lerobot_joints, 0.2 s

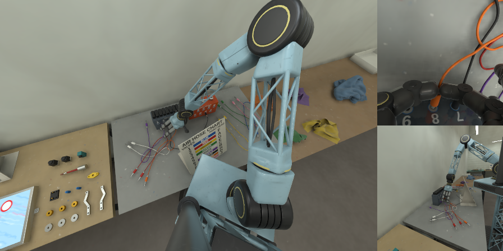R joints -21 47 38 127 -71 12 -27, 338 485 36, -9 29 -95, -79 56 25, 0, tips 0 -15 159, 30 95 176, 0 9 159, -30 95 176. Torso joints 585. Camera -2 229 867, 42 19 -89, 40 -92 0
{"j1.pos": -20.6, "j2.pos": 46.9, "j3.pos": 38.2, "j4.pos": 126.5, "j5.pos": -71.1, "j6.pos": 12.1, "j7.pos": -27.1, "grip.pos": 0, "thumb_x.pos": 0.0, "thumb_y.pos": -14.8, "thumb_z.pos": 158.6, "index_x.pos": 30.3, "index_y.pos": 94.8, "index_z.pos": 176.3, "middle_x.pos": 0.0, "middle_y.pos": 8.7, "middle_z.pos": 159.3, "ring_x.pos": -30.3, "ring_y.pos": 95.3, "ring_z.pos": 176.0, "t1.pos": 584.9}

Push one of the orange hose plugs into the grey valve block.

{"j1.pos": -20.1, "j2.pos": 47.7, "j3.pos": 38.9, "j4.pos": 124.9, "j5.pos": -72.0, "j6.pos": 12.9, "j7.pos": -27.3, "grip.pos": 0, "thumb_x.pos": 0.0, "thumb_y.pos": -8.4, "thumb_z.pos": 154.4, "index_x.pos": 30.3, "index_y.pos": 95.0, "index_z.pos": 176.0, "middle_x.pos": 0.0, "middle_y.pos": -0.3, "middle_z.pos": 154.6, "ring_x.pos": -30.3, "ring_y.pos": 95.0, "ring_z.pos": 176.1, "t1.pos": 585.1}
